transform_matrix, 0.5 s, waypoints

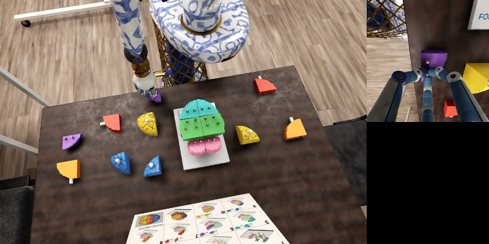R 165 -290 792, 0 -1 -100, 70 -72 0, 4, tips 0 -11 145, 8 5 146, -8 4 146. Base. Camera 652 -334 1566, -36 14 -92, 43 90 -3
matrix: 0.718 0.696 -0.004 0.165 0.696 -0.718 -0.005 -0.290 -0.006 0.001 -1.000 0.792; gripper: 0.004; thumb: 0.000 -0.011 0.145; index: 0.008 0.005 0.146; middle: -0.008 0.004 0.146
base: 0.000 0.000 0.000

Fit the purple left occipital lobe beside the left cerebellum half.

matrix: 0.718 0.696 -0.004 0.206 0.696 -0.718 -0.005 -0.284 -0.006 0.001 -1.000 0.847; gripper: 0.021; thumb: 0.000 0.012 0.130; index: -0.020 -0.012 0.120; middle: 0.022 -0.012 0.120
base: 0.000 0.001 0.000
